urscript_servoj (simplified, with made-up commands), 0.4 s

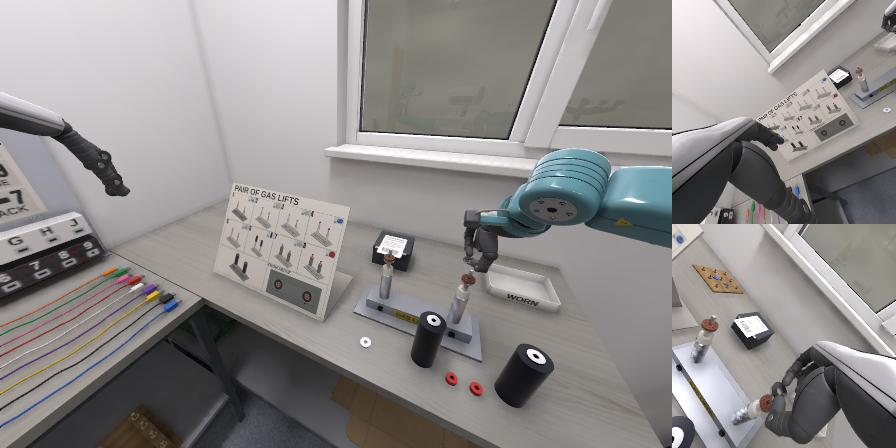R joints 125 40 -100 99 -107 72 -116, 626 -176 215, 0 1 -100, 100 -2 0, 9, tips 18 29 107, 18 62 109, 6 43 65. L joints 157 79 -81 118 104 -109 41, 380 364 398, 0 0 -100, -100 0 0, 96, tips 15 12 123, 21 -106 124, 4 -106 125. Torso joints 171. Base. Head 12 29. Camera 219 18 499, 86 18 -48, 21 -98 0
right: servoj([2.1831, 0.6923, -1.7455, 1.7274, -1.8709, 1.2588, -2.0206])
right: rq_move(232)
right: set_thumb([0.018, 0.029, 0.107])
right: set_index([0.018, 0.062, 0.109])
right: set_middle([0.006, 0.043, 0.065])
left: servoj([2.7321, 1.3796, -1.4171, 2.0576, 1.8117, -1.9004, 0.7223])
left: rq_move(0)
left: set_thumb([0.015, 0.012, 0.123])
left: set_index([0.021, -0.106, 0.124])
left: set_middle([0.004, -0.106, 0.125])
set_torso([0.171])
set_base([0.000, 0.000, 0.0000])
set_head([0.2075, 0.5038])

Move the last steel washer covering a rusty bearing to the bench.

right: servoj([2.1725, 0.5105, -1.7781, 1.8513, -1.9477, 1.3996, -1.6064])
right: rq_move(255)
right: set_thumb([0.018, 0.035, 0.104])
right: set_index([0.020, 0.053, 0.104])
right: set_middle([0.006, 0.044, 0.063])
left: servoj([2.7329, 1.3774, -1.4167, 2.0560, 1.8120, -1.9012, 0.7229])
